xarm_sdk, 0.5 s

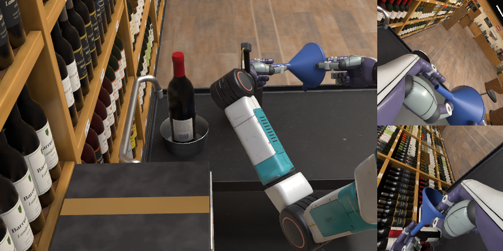R 605 206 202, 8 100 -3, 89 -9 -44, 0, tips 15 41 122, 23 55 121, 5 54 123, -8 28 65, -17 31 57. L 602 319 204, 46 -87 -18, -80 -50 33, 42, tips 15 -20 122, 24 -75 123, 6 -79 122, -8 -29 74, -18 -31 67. Camera -493 470 876, 79 5 -61, 3 -100 -5
right.set_servo_cartesian([605.5, 206.3, 201.8, -94.4, -63.5, -0.9])
right.set_gripper_position(0)
right.move_thumb(15.3, 40.5, 122.0)
right.move_index(23.0, 55.4, 121.2)
right.move_middle(4.7, 54.0, 122.5)
right.move_ring(-7.9, 28.3, 64.8)
right.move_little(-16.9, 31.0, 56.5)
left.set_servo_cartesian([601.5, 319.0, 204.1, 118.3, -68.0, 1.6])
left.set_gripper_position(381)
left.move_thumb(14.8, -20.1, 122.1)
left.move_index(23.8, -74.9, 123.1)
left.move_middle(6.2, -78.7, 122.1)
left.move_ring(-8.1, -29.2, 73.9)
left.move_little(-17.9, -30.8, 66.8)

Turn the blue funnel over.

right.set_servo_cartesian([605.4, 206.4, 202.2, -94.3, -63.6, -0.9])
right.move_thumb(18.3, 71.5, 104.0)
right.move_index(20.7, 42.8, 116.4)
right.move_middle(5.0, 37.5, 114.1)
right.move_ring(-7.9, 29.3, 62.8)
right.move_little(-16.5, 31.0, 57.2)
left.set_servo_cartesian([591.9, 335.8, 208.2, 119.3, -68.3, -0.1])
left.set_gripper_position(370)
left.move_thumb(14.9, -19.9, 122.1)
left.move_index(23.9, -74.9, 123.2)
left.move_middle(6.2, -75.4, 122.7)
left.move_ring(-8.6, -30.7, 77.3)
left.move_little(-18.1, -32.0, 71.0)
